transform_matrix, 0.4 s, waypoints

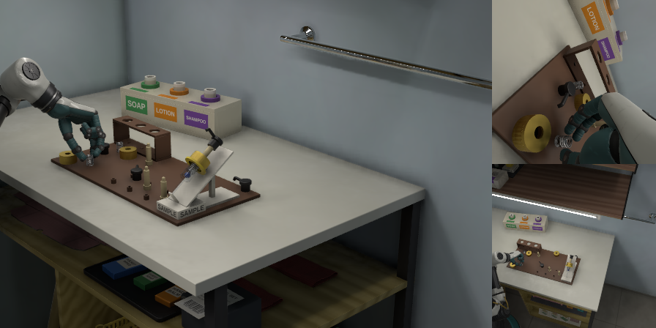R 328 -388 837, -16 -43 -89, 94 -34 0, 17, tips 15 31 125, 23 63 125, 7 62 126, -10 41 66, -22 39 59. Base. Camera -1113 -1438 1469, 85 39 -35, 42 -91 0
matrix: 0.300 0.941 -0.156 0.328 0.839 -0.338 -0.426 -0.388 -0.454 -0.003 -0.891 0.837; gripper: 0.017; thumb: 0.015 0.031 0.125; index: 0.023 0.063 0.125; middle: 0.007 0.062 0.126; ring: -0.010 0.041 0.066; little: -0.022 0.039 0.059
base: 0.000 0.000 0.000

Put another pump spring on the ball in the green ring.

matrix: 0.298 0.943 -0.150 0.329 0.843 -0.334 -0.421 -0.388 -0.447 -0.001 -0.895 0.833; gripper: 0.000; thumb: 0.015 0.035 0.124; index: 0.024 0.060 0.126; middle: 0.007 0.058 0.125; little: -0.021 0.039 0.059
